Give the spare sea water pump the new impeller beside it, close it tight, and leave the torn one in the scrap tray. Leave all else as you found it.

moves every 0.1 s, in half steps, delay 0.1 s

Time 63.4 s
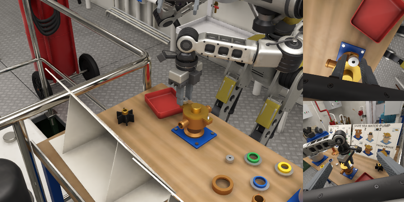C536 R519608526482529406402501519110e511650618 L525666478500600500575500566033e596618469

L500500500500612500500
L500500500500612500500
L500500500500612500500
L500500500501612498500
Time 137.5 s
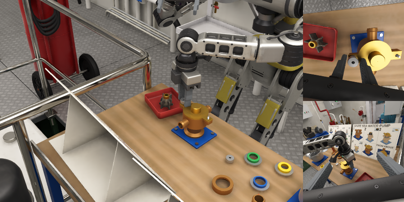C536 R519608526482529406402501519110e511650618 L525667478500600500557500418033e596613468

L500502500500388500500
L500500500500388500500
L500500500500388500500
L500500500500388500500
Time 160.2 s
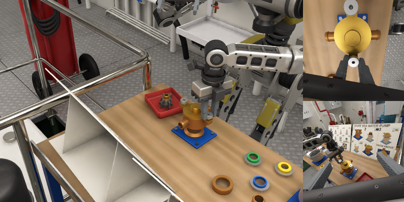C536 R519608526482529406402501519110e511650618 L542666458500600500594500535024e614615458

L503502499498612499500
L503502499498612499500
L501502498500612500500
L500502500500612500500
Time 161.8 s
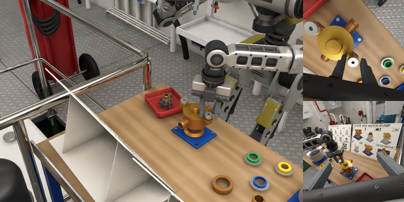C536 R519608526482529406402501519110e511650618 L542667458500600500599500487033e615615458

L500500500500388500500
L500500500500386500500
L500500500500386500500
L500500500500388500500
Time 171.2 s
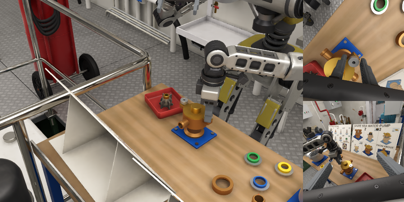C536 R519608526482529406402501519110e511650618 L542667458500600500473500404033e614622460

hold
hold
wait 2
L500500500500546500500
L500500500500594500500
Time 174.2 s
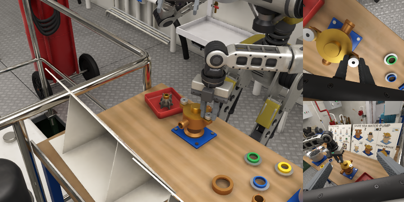C536 R519608526482529406402501519110e511650618 L542667458500600500584500445025e614614458

L500502500500612500500
L500502500500606500510
L500502500500566500508
L500500500500524500500
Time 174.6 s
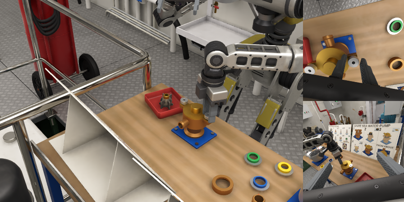C536 R519608526482529406402501519110e511650618 L542667458500600500522500402034e614613458

hold
L500500500500492500500
L500500500500454500500
L500500500500412500500
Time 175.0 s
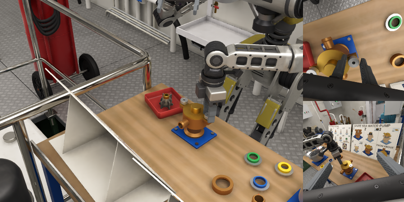C536 R519608526482529406402501519110e511650618 L542667458500600500531500405033e614613458

L500500500500392500500
L500500500500388500500
L500500500500388500500
L500500500500388500500
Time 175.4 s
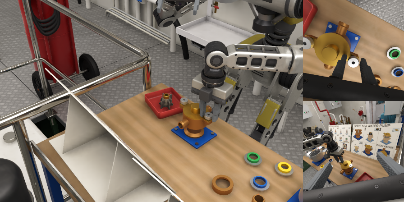C536 R519608526482529406402501519110e511650618 L542667458500600500585500448033e614614458

L500500500500388500500
L500500500500388500500
L500500500500388500500
L500500500500388500500
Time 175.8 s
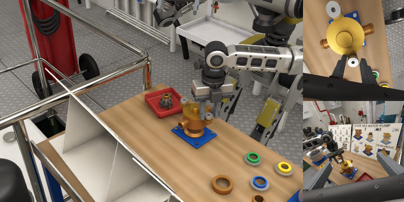C536 R519608526482529406402501519110e511650618 L542667458500600500596500528033e614615458

L500500500500388500500
L500500500500388500500
L500500500498388499500
L500500500498388499500
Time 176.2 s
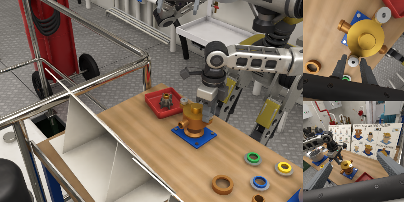C536 R519608526482529406402501519110e511650618 L542667458500600500544500590033e614616458

L500500500500388500500
L500500500500388500500
L500500500500388500500
L500498500500388500500
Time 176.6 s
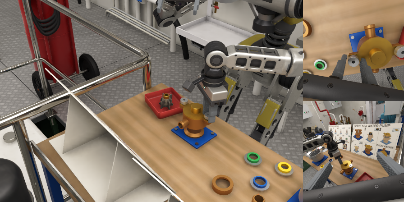C536 R519608526482529406402501519110e511650618 L542667458500600500463500593033e614617459

L500498500500388500500
L500500500500388500500
L500500500500388500500
L500500500500388500500
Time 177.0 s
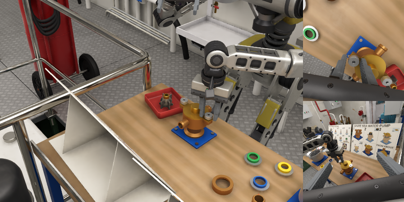C536 R519608526482529406402501519110e511650618 L542667458500600500406500535033e614619459

L500500500500388500500
L500500500500388500500
L500500500500388500500
L500500500500388500500
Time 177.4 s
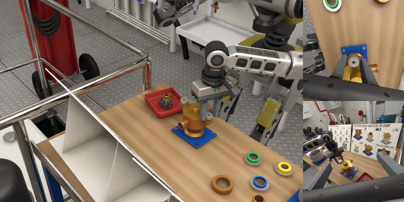C536 R519608526482529406402501519110e511650618 L542667458500600500416500445033e614621459

L500500500500388500500e497502501
L500500500500394500500
L500500500500434500500
L500500500501476498500
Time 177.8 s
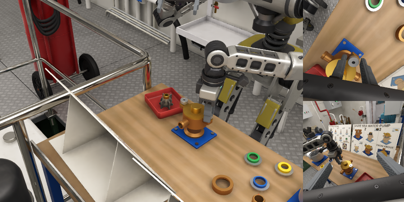C536 R519608526482529406402501519110e511650618 L542667458499600500469500405033e614622459

hold
L500500500500500500467
hold
hold
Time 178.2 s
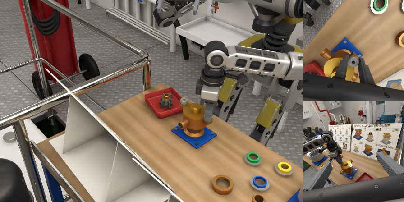C536 R519608526482529406402501519110e511650618 L542667458500600500473500404025e614622460

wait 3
L500500500500546500500
L500500500500590500500
L502500501500608500500
L502500501500608500500
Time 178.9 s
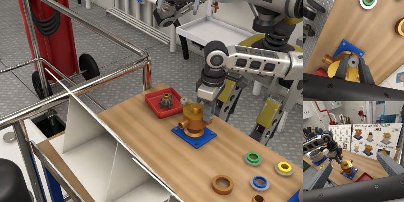C536 R519608526482529406402501519110e511650618 L542667458500600500443500418025e614621459

L502500501500608500500
L502500501500610500500
L502500501500610500500
L502500501500608500500
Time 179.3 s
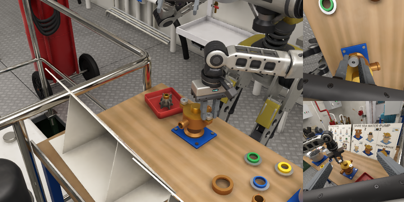C536 R519608526482529406402501519110e511650618 L542667458500600500400500494025e614619459

L502500501500608500500
L502502501500610500500
L502502501500610500500
L502502501500608500500
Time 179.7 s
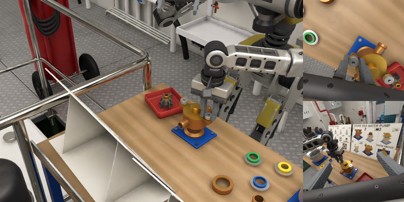C536 R519608526482529406402501519110e511650618 L542667458500600500420500560025e614618459

L502502501500608500500
L503502502500610500500
L502502501500610500500
L502502501500610500500
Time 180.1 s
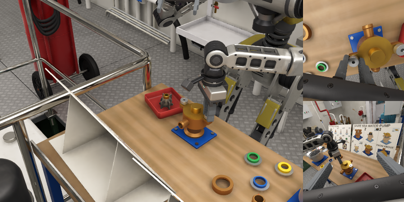C536 R519608526482529406402501519110e511650618 L542667458500600500489500599025e614617458

L503502499500608500500
L503502499500608500500
L503502499500610500500
L503502499500610500500
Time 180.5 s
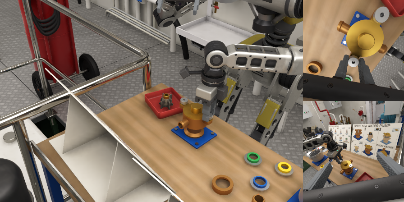C536 R519608526482529406402501519110e511650618 L542667458500600500564500577025e614615458

L503502499498608499500
L503502499498608499500
L503502499500610500500
L503502499500610500500
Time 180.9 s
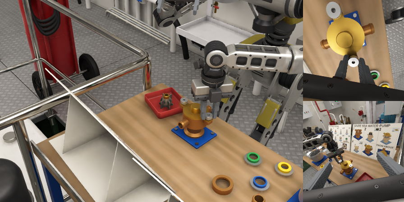C536 R519608526482529406402501519110e511650618 L542667458500600500600500507025e614614458

L502502501500612500500
L502502501498604499500
L501502498498568499500
hold
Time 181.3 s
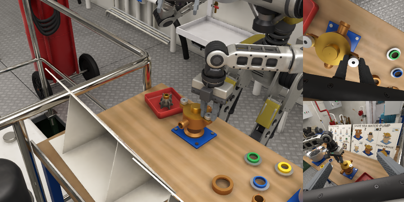C536 R519608526482529406402501519110e511650618 L542667459499600500576500435025e615614458

L500500500501506498500
hold
hold
L500500500500500500514
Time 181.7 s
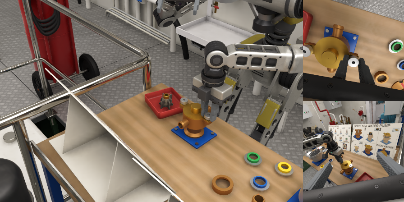C536 R519608526482529406402501519110e511650618 L542667458500600500568500427025e614614458

hold
hold
hold
L500498500500500500506
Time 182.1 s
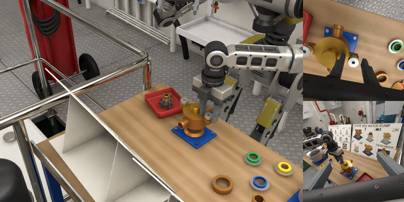C536 R519608526482529406402501519110e511650618 L542667458500600500568500427039e614614458

L500482500499500502500
L500466500494500506506
L502456501488500516500
L505454503483500525507
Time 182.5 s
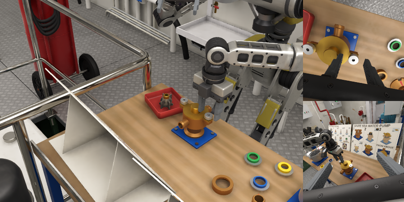C536 R519608526482529406402501519110e511650618 L542663459497600497568500427051e617611457

L510454506480500530500
L513458510479500532506
L516460512479500532500
L518464513477500531507
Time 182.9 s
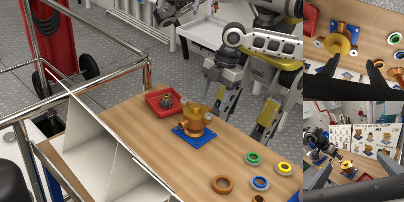C536 R519608526482529406402501519110e511650618 L545653460474595483567505426064e630609453

L521466515478500529500
L525470517480500530506
L530474520480500530500
L530478520480500530503
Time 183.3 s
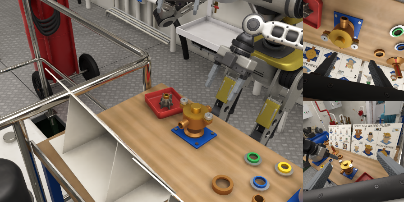C536 R519608526482529406402501519110e511650618 L549646463456585470566507425077e639609452

L525482517484500523500
L518488513489500515500
L509494508494500506500
hold
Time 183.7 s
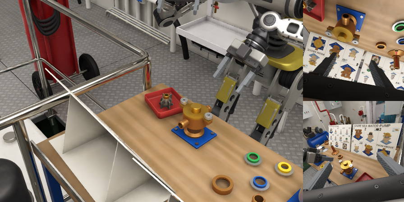C536 R519608526482529406402501519110e511650618 L554642467442571460565510424080e648610453

hold
hold
hold
hold
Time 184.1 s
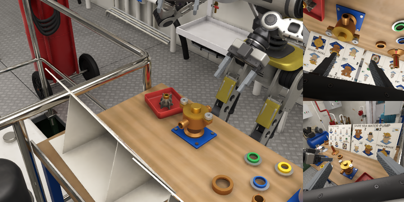C536 R519608526482529406402501519110e511650618 L555642467442571460565510424080e649610453

hold
hold
hold
hold
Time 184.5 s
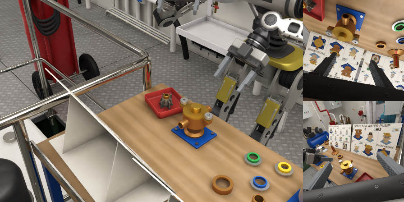C536 R519608526482529406402501519110e511650618 L555642467442571460565510424080e648610453

done
